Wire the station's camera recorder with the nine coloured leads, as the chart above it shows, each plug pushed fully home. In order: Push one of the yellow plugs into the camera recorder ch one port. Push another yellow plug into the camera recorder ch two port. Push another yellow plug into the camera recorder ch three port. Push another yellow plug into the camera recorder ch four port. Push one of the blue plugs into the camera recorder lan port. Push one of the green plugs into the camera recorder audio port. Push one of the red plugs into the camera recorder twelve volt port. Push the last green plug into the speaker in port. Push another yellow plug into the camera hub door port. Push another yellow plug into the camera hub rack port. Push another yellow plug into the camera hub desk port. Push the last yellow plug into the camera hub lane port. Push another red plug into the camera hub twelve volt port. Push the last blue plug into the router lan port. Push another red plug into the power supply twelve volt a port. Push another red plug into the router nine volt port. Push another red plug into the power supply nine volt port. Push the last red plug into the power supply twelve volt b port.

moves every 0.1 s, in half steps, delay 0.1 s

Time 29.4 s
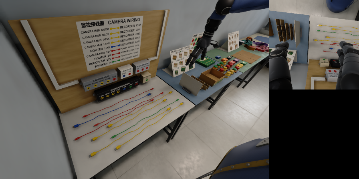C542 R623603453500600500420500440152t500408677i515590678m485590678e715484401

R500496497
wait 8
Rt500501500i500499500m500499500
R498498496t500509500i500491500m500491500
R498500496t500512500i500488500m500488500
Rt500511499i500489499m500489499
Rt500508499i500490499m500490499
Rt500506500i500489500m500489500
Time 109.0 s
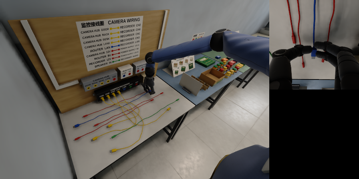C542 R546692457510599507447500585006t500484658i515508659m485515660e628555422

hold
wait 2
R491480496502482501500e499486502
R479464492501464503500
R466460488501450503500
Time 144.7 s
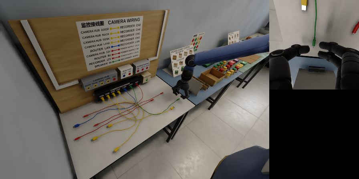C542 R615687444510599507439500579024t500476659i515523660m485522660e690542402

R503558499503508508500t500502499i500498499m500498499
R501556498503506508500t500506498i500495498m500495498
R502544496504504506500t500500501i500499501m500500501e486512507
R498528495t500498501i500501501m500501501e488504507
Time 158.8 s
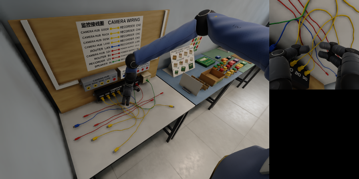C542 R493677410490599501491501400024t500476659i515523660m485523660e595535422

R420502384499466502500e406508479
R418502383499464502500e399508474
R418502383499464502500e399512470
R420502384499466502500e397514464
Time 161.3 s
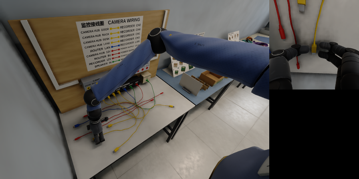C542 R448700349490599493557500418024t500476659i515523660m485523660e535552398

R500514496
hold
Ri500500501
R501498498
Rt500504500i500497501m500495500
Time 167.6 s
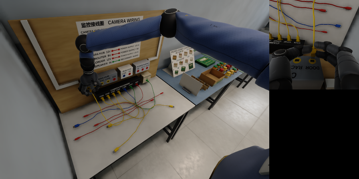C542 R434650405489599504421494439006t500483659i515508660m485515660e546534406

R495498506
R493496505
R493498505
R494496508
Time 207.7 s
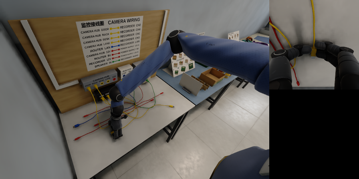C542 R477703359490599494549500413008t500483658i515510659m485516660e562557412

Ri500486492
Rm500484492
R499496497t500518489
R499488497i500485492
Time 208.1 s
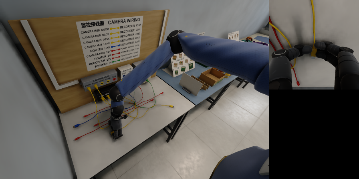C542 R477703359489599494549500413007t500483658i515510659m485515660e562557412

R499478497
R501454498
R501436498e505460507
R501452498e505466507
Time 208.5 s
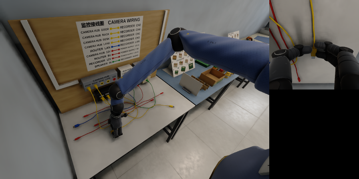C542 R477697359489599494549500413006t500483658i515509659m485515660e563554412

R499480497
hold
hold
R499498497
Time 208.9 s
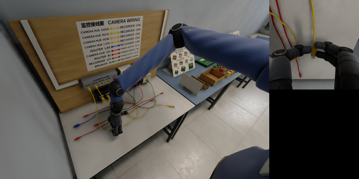C542 R477693359489599494549500413006t500483658i515509659m485515660e563550413

hold
hold
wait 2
R497476505498510499500
R495454515498522499500
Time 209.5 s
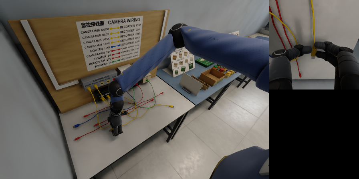C542 R477692359490599494549500413006t500483658i515509659m485515660e563550413

R492434531499536497500
R487426545497548496500
R484424557496552498500e530466512
R481428562496554498500e528468511
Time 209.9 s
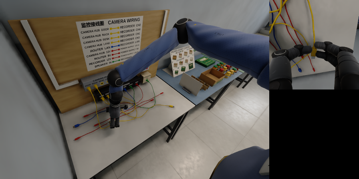C542 R475681366489599495526498404006t500483658i515509659m485515660e568544416

R480428566496554498500e524468509
R481434567496554498500e523474509
R478432569496554498500
R477438571496556498500t500519488m500483491
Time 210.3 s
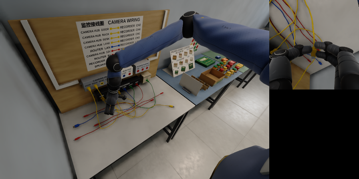C542 R471664382488599497482495402006t500483658i515509659m485515660e574537418

R474440574498556499500
R473444576497554501500
R472450577497552501500e502486501
R470458581497552501500e494488499
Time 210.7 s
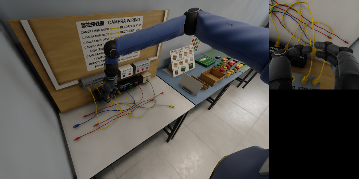C542 R466652398487599499445492417006t500483658i515509659m485515660e577534419

R464470580499548502500
R460484579499540502500
R465502563500524500500
R471510546
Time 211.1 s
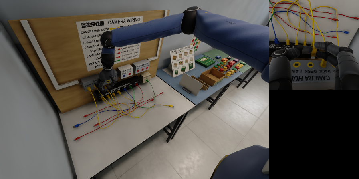C542 R458648415486599501422489439006t500483658i515509659m485515660e574532418

R484510524
hold
hold
hold
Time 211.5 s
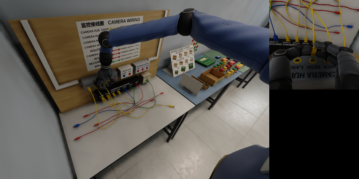C542 R455650420487599501421490440006t500483658i515509659m485515660e571534417

hold
hold
R498498499
R497498501
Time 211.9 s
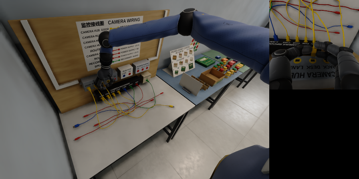C542 R455650420486599501421490440006t500483658i515509659m485515660e571534417

R496500503
R494500504501498498500
R493500505
R493498505
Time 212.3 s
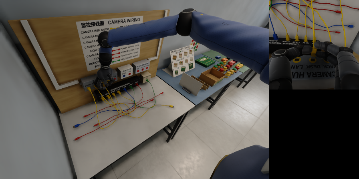C542 R454650421487599501421491439006t500483658i515509659m485515660e569534416

R495498506
R495496506502500501500
R495496506
R492496507
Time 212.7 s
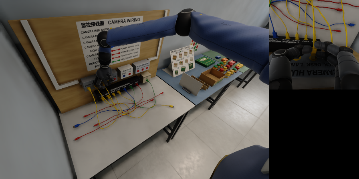C542 R453650424487599502421491439006t500483658i515509659m485515660e568534416

R491496509
R491496509
R491496509
R490496511
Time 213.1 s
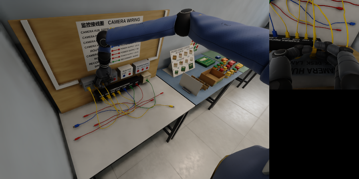C542 R452650425487599502421491439006t500483658i515509659m485515660e567535415

R488496512
R490498511
R490496511
R489498515
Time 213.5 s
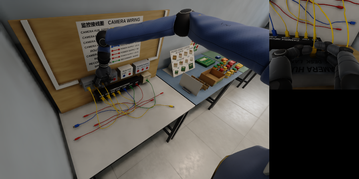C542 R451650426487599502421491439006t500483658i515509659m485515660e566535415

R488498516
R499498497
R501498498
hold
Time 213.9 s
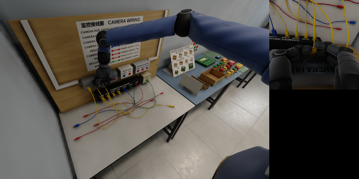C542 R451650426487599502421491439006t500483658i515509659m485515660e566535415

hold
hold
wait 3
R501496498
hold
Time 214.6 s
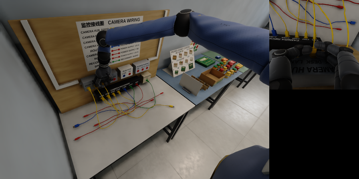C542 R451650426487599502421491439006t500483658i515509659m485515660e566535415

hold
Rt500517489i500487493m500485492
Rt500508495i500497497m500494496
R502498496t500497500i500509500m500504499
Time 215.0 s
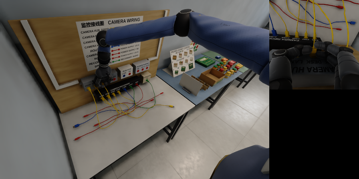C542 R451650426487599502421491439006t500483659i515509659m485515660e566535415

Rt500493501i500513501m500507500
Rt500491501i500513501m500507500
R500496496t500494500i500507501
Rt500498499m500502500
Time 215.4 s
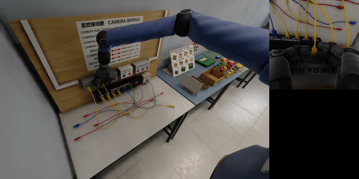C542 R452650426487599502421491439023t500476659i515522660m485522660e567535415

R500492496
R502480496t500501500m500499500
R509464495500502500500
R537456493500510500500
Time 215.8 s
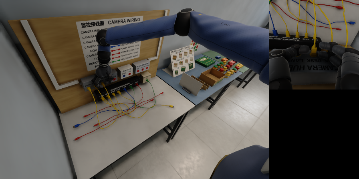C542 R452648426487599502421491439025t500476658i515523660m485523660e567534416

R567460490500522500500
R596480490501536498500e581498525
R611502491501548498500e586508523
R615516491499556497500e588516520
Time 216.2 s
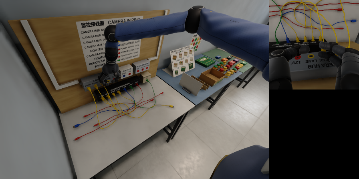C542 R467642424488599506411491456024t500476658i515523660m485522660e580531419

R614520493499556497500
R613524492500556496500
R610524493500556496500e569490509
R613528492500556496500e568486506
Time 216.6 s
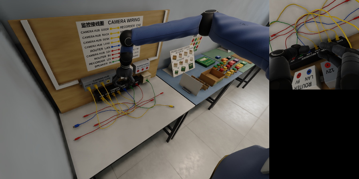C542 R491647423492599510400493495024t500476658i515523660m485522660e599535423

R612526494499556497500e572504503
R614530494497556496500
R612528498499556497500e566494501
R612530498500556496500
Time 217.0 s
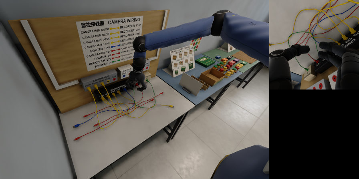C542 R512653423498599512405494531024t500476658i515523660m485522660e616534424

R610528497500556496500e571504496
R613532496497556496500e577516492
R609532499497554496500
R611534500497556496500
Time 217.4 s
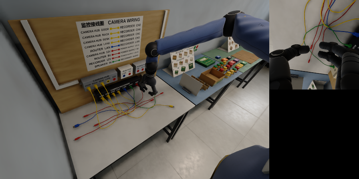C542 R539661423505599510429496570024t500476658i515523660m485522660e631534423

R609534499499556497500
R605534499499554497500
R602534500499552497500
R602538500498552499500
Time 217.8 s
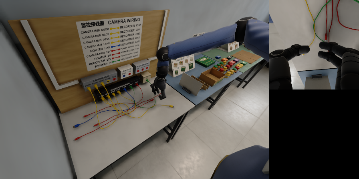C542 R559668423509599507458498591024t500476658i515523660m485522660e649539420

R602540500498552499500
R575530500498538499500
R538514500498520499500
R512504497501508498500
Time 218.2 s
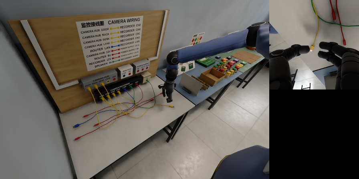C542 R580677424511599501493500600024t500476658i515523660m485522660e664542414

R506502496501506498500
R508502497500504500500
R510502498500504500500e514512493
R511502496500506500500e518522491
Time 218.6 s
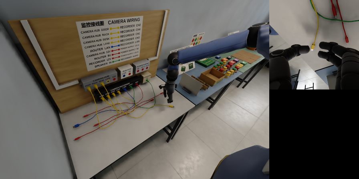C542 R582678424512599501497500600024t500476658i515523660m485522660e666543414

R509504495500506500500e518524491
R510504498500504500500e516528490
R507504499500504500500e517536488
R504504497500506500500e520544485
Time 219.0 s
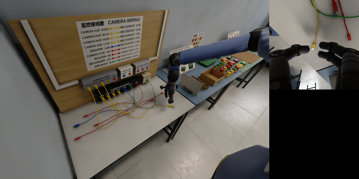C542 R584679424512599500501500600024t500476658i515523660m485522660e669548412

R506504496500506500500e521546484
R511502496500506500500e525546481
R516502499500506500500e526546479
R512502499500506500500e520542481
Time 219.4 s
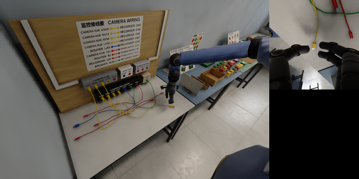C542 R586681424512599499506500600024t500476658i515523660m485522660e674557409

R507504499e517536484
R507504499502504501500e515536483
R512504499502506501500e516538481
R516510499500508500500e518536480
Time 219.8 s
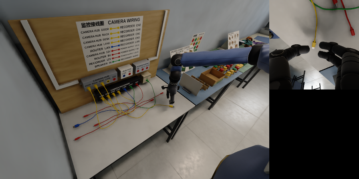C542 R588682424512599499509500600024t500476658i515523660m485522660e677565405

R522524500500510500500e520540476
R524530500500510500500e520538476
R517518497500506500500e514524485
R505504498
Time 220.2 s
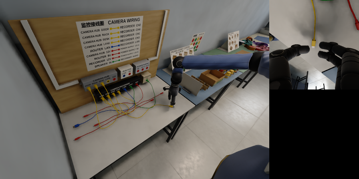C542 R593687425511599497516501599024t500476658i515523660m485522660e681572400

hold
hold
hold
R500500496
R499518493501502498500
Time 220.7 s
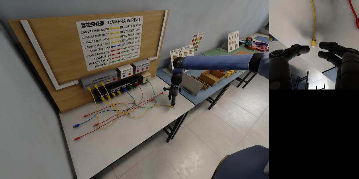C542 R593687425511599497516501599024t500476658i515523660m485522660e682573400

R500540491501500498500
R499554493501498498500e487508505
R500554496e484494510
R499542497502498501500e488496507
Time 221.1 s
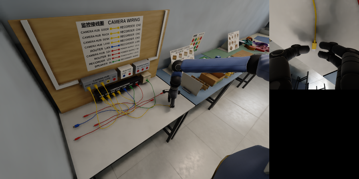C542 R593695424513599497516501599024t500476658i515523660m485522660e680576400

R500530496e496506500
Re501506498
R502500496
hold
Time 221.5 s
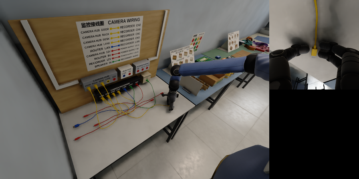C542 R593702424513599498515500599024t500476658i515523660m485522660e678576401

hold
R500500500t500504500i500496500m500496500
R499502502i500495500m500495500
Rt500504500i500495500m500495500
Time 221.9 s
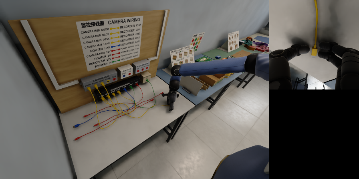C542 R593703424512599498515500599022t500477658i515522660m485522660e678576401

Rt500503500i500495500m500495500
Rt500503500i500496500m500495500
Rt500503500i500496501m500498500
Rt500498500i500496501m500501500
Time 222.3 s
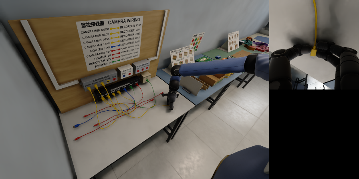C542 R593703424512599498515500599012t500481659i515516659m485516660e678576401

Ri500496501
Ri500495500
Ri500495500
Ri500495500
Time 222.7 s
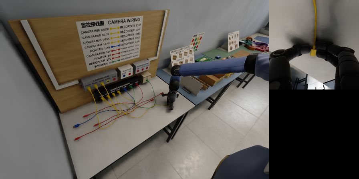C542 R593703424512599498515500599012t500479659i515511660m485517660e678576401

Rt500505498i500498499m500497498
Rt500513494i500494496m500490495
Rt500519489i500488492m500485492
Rt500519489i500486491m500484491
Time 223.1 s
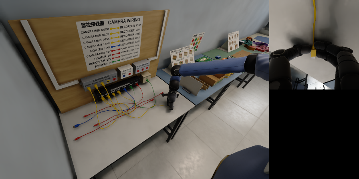C542 R593703424512599498515500599008t500482658i515509659m485516660e678576401

R501496498m500484492
R501488498
R499476497t500519489i500485492
R499452497m500484492
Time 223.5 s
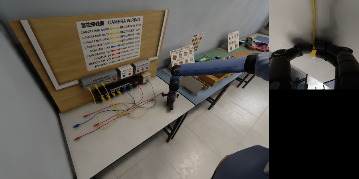C542 R593702424512599498515500599006t500483658i515509659m485515660e678576401

R499436497
R498450499
Rt500519488i500484491m500483491
hold
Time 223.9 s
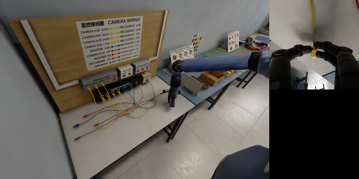C542 R593692424512599499515500599006t500483658i515508660m485515660e680572401

Rt500517490i500487493m500485493
Rt500514492i500489494m500487494
R497492496501498498500
R485474495501488498500e487480514
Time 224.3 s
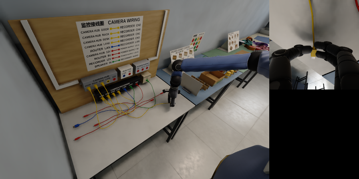C542 R593693425512599498515500599006t500483659i515508660m485515660e680572401

R469456496500478500500e478462523
R452448499502470501500e470466526
R442450497502462501500e463486522
R431452496502456501500e457498521
